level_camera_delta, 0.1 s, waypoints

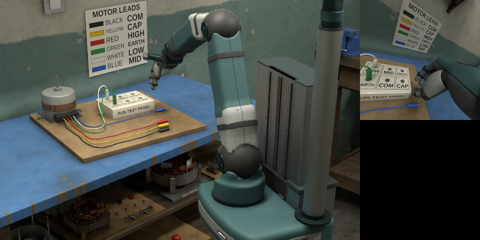R -95 634 1920, -31 94 17, -4 -19 98, 19, tips 15 30 124, 24 64 126, 6 64 125. Base. Camera 760, 0 37 93, 100 0 0

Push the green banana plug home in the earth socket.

R478490493507515530499t501500499i500500500m500499500 B500500500
